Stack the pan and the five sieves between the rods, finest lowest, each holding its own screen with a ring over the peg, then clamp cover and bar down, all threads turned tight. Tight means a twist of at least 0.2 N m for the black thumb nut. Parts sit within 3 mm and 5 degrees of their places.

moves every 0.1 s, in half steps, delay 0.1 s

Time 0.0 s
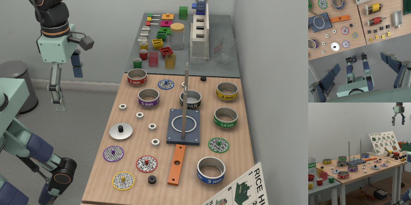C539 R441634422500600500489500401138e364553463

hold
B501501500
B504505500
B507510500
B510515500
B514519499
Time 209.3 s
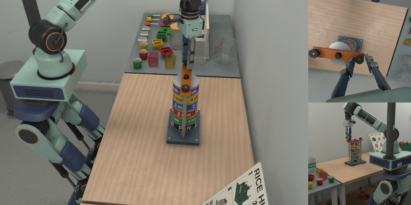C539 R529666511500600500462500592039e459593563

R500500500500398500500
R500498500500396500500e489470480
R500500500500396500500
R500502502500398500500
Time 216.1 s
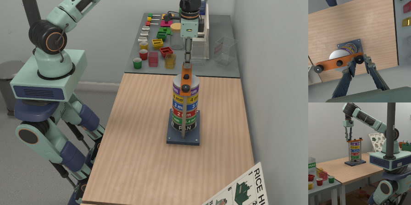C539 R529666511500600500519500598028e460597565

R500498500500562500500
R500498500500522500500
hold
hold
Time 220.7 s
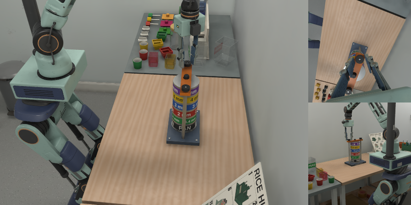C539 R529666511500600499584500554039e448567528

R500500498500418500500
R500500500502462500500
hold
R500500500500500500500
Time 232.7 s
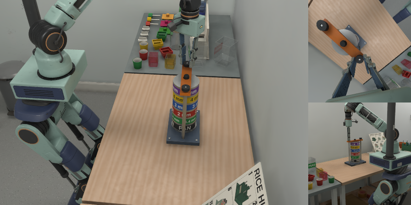C539 R529666511500600500426500568029e457589561

hold
R498500500500506500500
hold
hold
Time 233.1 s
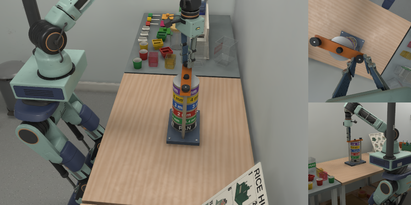C539 R529666511500600500448500585029e458591562

R498500500500536500500
R498500500500570500500e510524514
R500500500500580500500
R502500500500574500500
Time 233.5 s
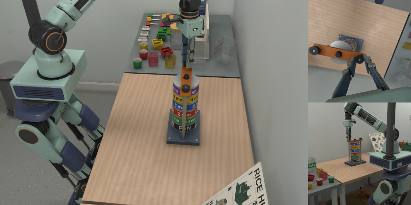C539 R529666511500600500471500596028e459593564

R500500500500548500500
hold
hold
hold
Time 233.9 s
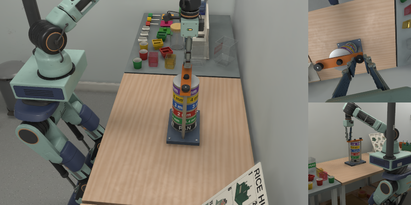C539 R529666511501600500505500600028e460596565

R500502500500504502510
hold
R500500500500502500500
hold
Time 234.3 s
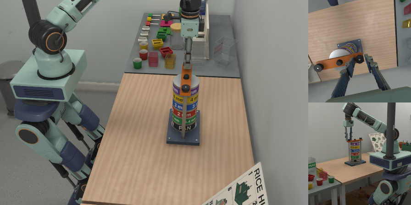C539 R529666511500600500507500600039e460596565

R500488500
R500468500
R490448500500500500540e490482496
R472434500500500500540e477474503
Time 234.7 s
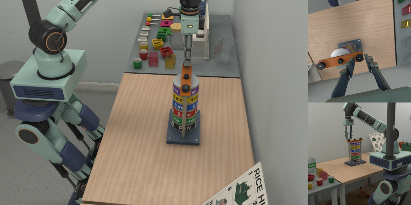C539 R529661511500600500507500600039e459595564

R455438503500500500539e464468509
R443452503e457468516
R447470504e461476516
R459480504e472484512
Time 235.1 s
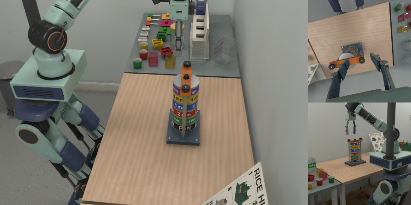C539 R519649511501600500507500600080e452588567

R475490502
R490496500
hold
hold
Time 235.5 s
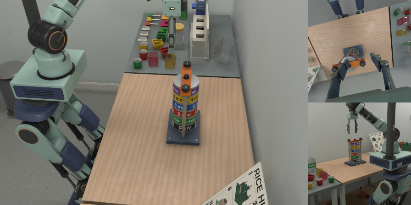C539 R514647512501600499507500600080e447586569

hold
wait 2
R500502500
hold
hold
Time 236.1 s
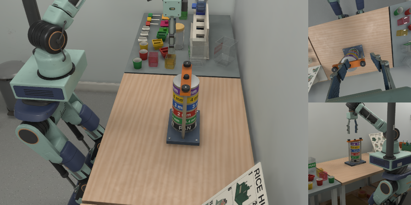C539 R514647512500600499507501600080e448586569

hold
hold
hold
hold
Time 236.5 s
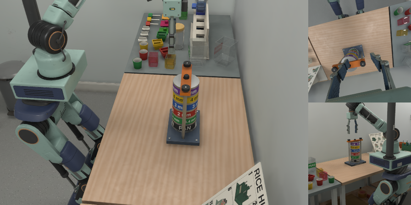C539 R514647512500600499507501600080e448586569

hold
hold
hold
hold
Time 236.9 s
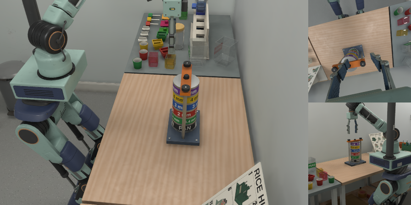C539 R514647512500600499507501600080e448586569

done
